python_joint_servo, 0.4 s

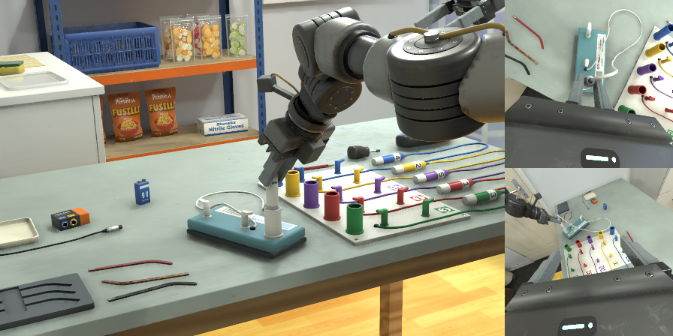R joints -38 71 75 132 -63 10 -82, 425 -460 329, 79 41 -46, 45 -89 -3, 110. L joints 81 -3 -77 61 -61 -29 -75, 685 -97 135, 48 -34 -81, -57 -82 0, 19. Torso joints 691. Camera 474 1003 490, 21 -93 -29, -98 -21 -4
right.servo_j([-0.666, 1.240, 1.306, 2.297, -1.092, 0.175, -1.423])
right.gripper.move(0.110)
left.servo_j([1.409, -0.048, -1.342, 1.067, -1.068, -0.500, -1.308])
left.gripper.move(0.019)
torso.move(0.691)

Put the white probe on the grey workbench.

left.servo_j([1.452, -0.053, -1.316, 1.072, -1.126, -0.488, -1.275])
left.gripper.move(0.017)
